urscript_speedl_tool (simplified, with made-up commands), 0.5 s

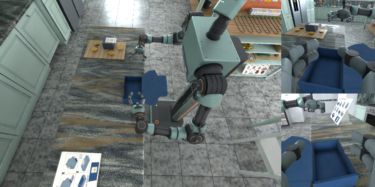R -4 789 692, -20 10 -97, -98 -2 20, 78, tips 0 -48 146, 12 47 147, -12 47 146. L -10 782 386, -16 10 98, 99 2 15, 32, tips 0 25 145, 12 -24 146, -12 -24 147. Base. Camera 1910, 3 89 45, 100 -3 0

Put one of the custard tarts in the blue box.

right: speedl(in_tool([-0.033, 0.057, -0.074, -0.37, -0.18, 0.30]), a=5)
right: rq_move(102)
right: set_thumb([0.000, 0.003, -0.002])
right: set_index([0.000, -0.003, 0.000])
right: set_middle([0.000, -0.002, 0.000])
left: speedl(in_tool([0.000, 0.000, 0.000, 0.00, 0.00, 0.00]), a=5)
left: rq_move(191)
left: set_thumb([0.000, 0.000, 0.000])
left: set_index([0.000, 0.000, 0.000])
left: set_middle([0.000, 0.000, 0.000])
set_base([0.000, 0.000, 0.000])
